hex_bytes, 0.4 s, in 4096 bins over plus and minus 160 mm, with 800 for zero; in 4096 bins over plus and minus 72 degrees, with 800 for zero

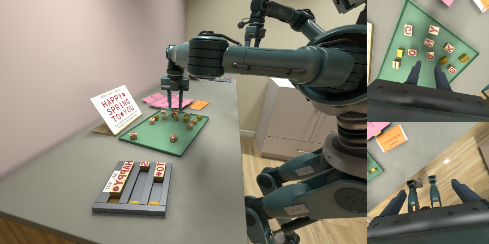R 335 61 919, 0 100 0, 64 0 77, 110. L -28 259 700, 0 100 0, 100 0 -8, 33. Base. Camera 338, 1 43 90, 100 -3 0

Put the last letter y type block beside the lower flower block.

800800800800800800000B9A7F69157FA7FE813B3C800800800
